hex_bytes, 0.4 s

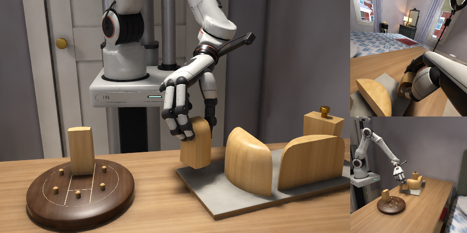R 46 328 810, 11 90 -43, -77 -20 -61, 43, tips 21 33 176, 34 98 178, 9 96 178, -14 59 82, -31 59 74. Camera 449, 0 34 94, 100 1 0

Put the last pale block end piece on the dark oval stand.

7FD81A7FD800800800CB48008008008008008008008008007F38177E97FD8067EC
